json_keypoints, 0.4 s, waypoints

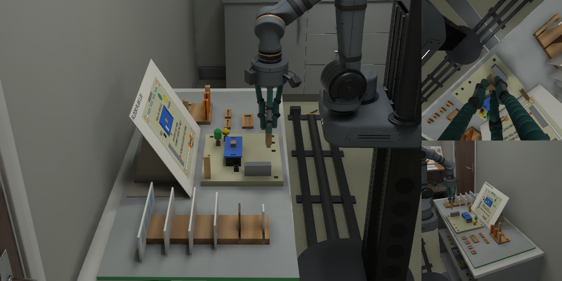R 318 186 185, 0 -1 -100, -4 100 -1, 22. Base. Camera 334 1670 958, 9 -87 -48, -100 -8 -4
{"arm": {"points": [317.6, 186.7, 305.0, 318.2, 165.3, 185.1, 316.8, 206.9, 184.9]}, "base": [0.0, 0.0, 0.000]}

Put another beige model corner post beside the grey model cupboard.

{"arm": {"points": [295.7, 222.0, 255.1, 295.9, 202.9, 135.1, 294.5, 241.7, 135.2]}, "base": [0.0, -0.2, 0.000]}
